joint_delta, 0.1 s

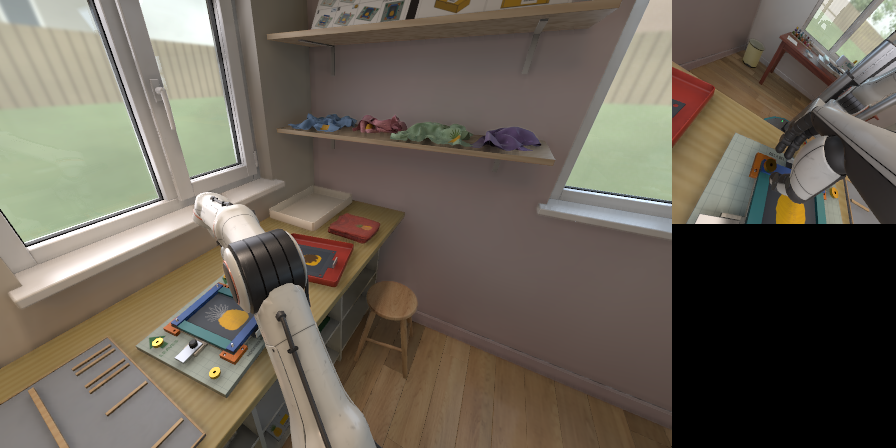R joints 8 35 70 -68 142 103, 571 -134 886, -1 1 -100, -97 -22 0, 36, tips 21 38 176, 33 95 178, 9 95 178, -14 57 94, -30 55 85. Torso joints 359. Base. Camera 9 94 1452, 64 -59 -49, -68 -73 0

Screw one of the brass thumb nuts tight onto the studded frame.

R485477537498414461501t500500500i500500500m500500500r500500499l501500499 B500500500
